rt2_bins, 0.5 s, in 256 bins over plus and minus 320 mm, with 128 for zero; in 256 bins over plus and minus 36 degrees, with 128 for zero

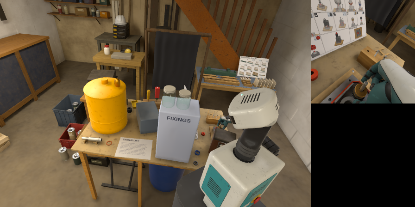R 472 -580 72, 9 24 -97, 95 -30 2, 26, tips 15 19 124, 15 75 125, 6 44 69, -10 41 61, -22 40 55. Base. Camera -182 457 1038, 70 -42 -57, -48 -88 5

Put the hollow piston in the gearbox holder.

0 128 128 141 128 128 128 190 128 128 128 128 128 128 128 128 129 128 128 129 128 128 129 128 128 128
